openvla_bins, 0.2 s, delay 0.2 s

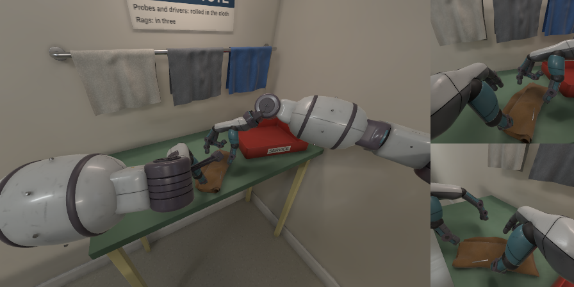R 8 42 619, -29 93 23, -84 -36 40, 55, tips 22 3 153, 22 104 153, 8 54 93. L -67 83 543, 28 45 85, 55 65 -53, 85, tips 21 -5 153, 30 -110 154, 6 -111 154. Base. Head -17 33. Camera 437, 0 -84 -54

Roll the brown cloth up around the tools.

130 130 127 130 126 125 68 129 134 118 129 123 126 128 128 128 132 128 128 131 124 125 183 128 128 128 128 128 128 128 128 128 128 128 128 128 128
